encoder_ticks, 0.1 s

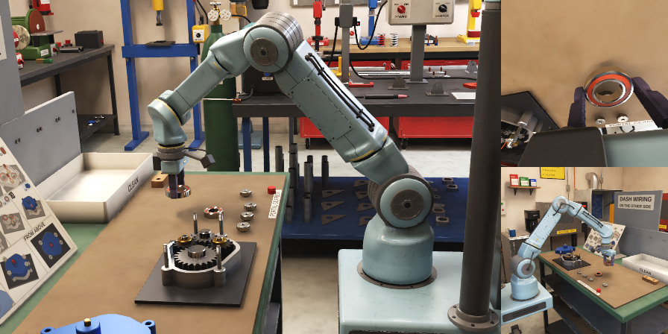R joints -8 34 -29 98 4 62 -46, 568 -107 80, 1 0 -100, 0 -100 0, 61. Torso joints 469. Base. Camera 203 1221 563, 13 -95 -30, -99 -13 -3
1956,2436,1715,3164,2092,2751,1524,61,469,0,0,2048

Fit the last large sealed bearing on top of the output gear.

1918,2397,1703,3170,2057,2786,1553,52,469,0,0,2048
